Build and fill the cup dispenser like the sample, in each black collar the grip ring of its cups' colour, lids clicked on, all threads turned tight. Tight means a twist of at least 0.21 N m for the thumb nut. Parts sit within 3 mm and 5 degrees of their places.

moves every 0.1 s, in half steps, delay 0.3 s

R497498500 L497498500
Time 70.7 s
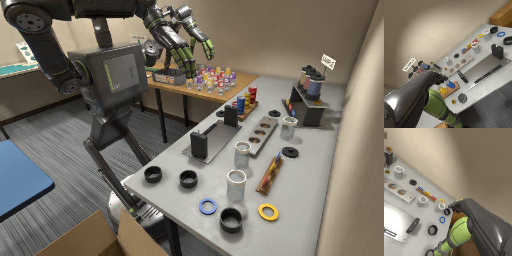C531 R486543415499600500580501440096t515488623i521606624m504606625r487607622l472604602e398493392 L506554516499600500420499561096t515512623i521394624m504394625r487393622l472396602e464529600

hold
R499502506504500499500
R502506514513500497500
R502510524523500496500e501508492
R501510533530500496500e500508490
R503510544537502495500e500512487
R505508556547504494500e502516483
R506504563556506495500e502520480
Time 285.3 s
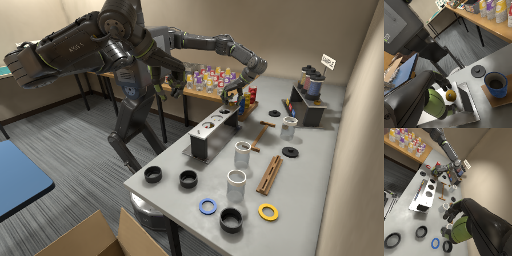C531 R481550383500600501580500560018t515530624i524563625m506563625r490540566l479539560e394526381 L544605481500600500590500456039t515481625i523426625m506426625r490460566l479461560e541545535

L497498503500474500500
L497498503500474500500
L498498504500472500500
L498498504500468500500e505498522
L498498501500452500500
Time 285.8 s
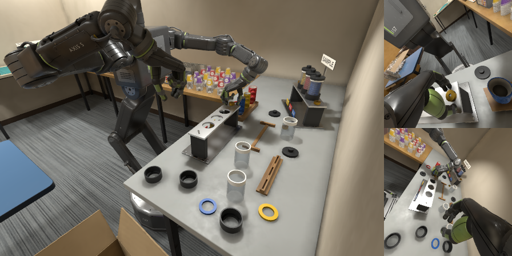C531 R481550383500600501580500560018t515530624i524563625m506563625r490540566l479539560e394526381 L544605481500600500596500472039t515481625i523426625m506426625r490460566l479461560e542546539

L500496503499432498500
L501498504497422500500e508504572
L501498504498424501500
L498498504498452501500
hold
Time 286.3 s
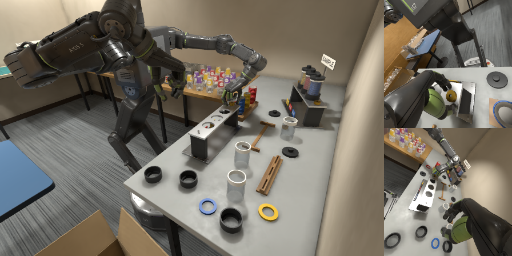C531 R481550383500600501580500560018t515530624i524563625m506563625r490540566l479539560e394526381 L544605481500600500597500523039t515481625i523426625m506426625r490460566l479461560e543546552

hold
L500498500500500500500
hold
Lt500495500i500505500m500505500
hold
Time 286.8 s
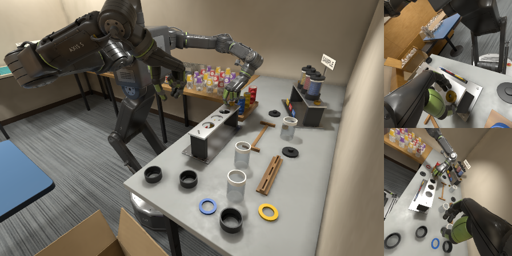C531 R481550383500600501580500560018t515530624i524563625m506563625r490540566l479539560e394526381 L544605481500600500590500543039t515481625i523426625m506426625r490460566l479461560e543546558

Lt500495500i500505500m500505500
Lt500495500i500505500m500505500
Lt500495500i500505500m500505500
Lt500500499i500505500m500505500
Lt500501500i500501500m500505500
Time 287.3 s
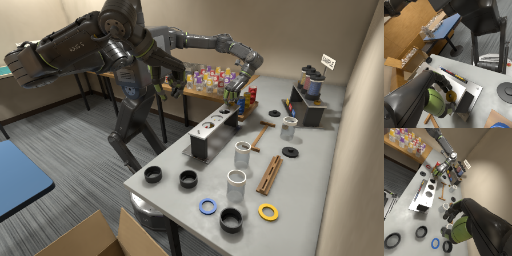C531 R481550383500600501580500560018t515530624i524563625m506563625r490540566l479539560e394526381 L544604481500600500590500543028t515475625i523432625m506432625r490460566l479461560e543546558

Lt500498500i500501500m500501500
Lt501481496i499508498m500506497r500500498l500500499
Lt503466488i498516495m499513494r500500497l500500497
Lt504463484i498518493m499516492
Lt505463484i497520493m499517492r500500497
Lt505465485r500500497l501500498
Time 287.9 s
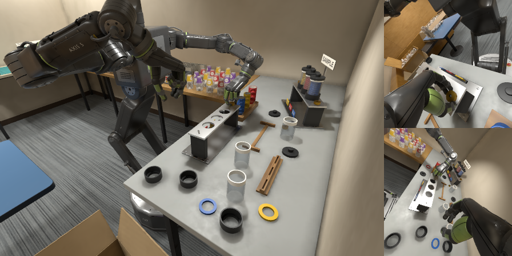C531 R481550383500600501580500560018t515530624i524563625m506563625r490540566l479539560e394526381 L544604481500600500590500543022t515473625i524435626m506437625r490460565l479460559e543546558

Lt505463483i496521492m499518491l501499498
L497498503500504500500t506459480i497523491m499519490r500500497l501499498
L497498503500520500500m499519491l500500498
L497498503500538500500r499500497l500500498
L495498504500548500500l500500498
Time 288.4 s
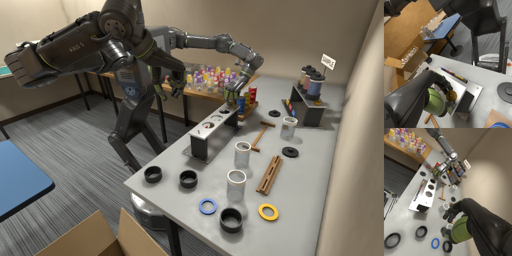C531 R481550383500600501580500560018t515530624i524563625m506563625r490540566l479539560e394526381 L544605481500600500590500543020t515472624i523435626m506438625r491460561l479460555e543546558

L495498504500550500500e498494450
L495498504500550500500t501460480i494522491r500499498l500499498
L497498505500550500500
L498498507500550500500t496460481m501515492
L496498508502550499500t493460481i495524490r500498499l500499499
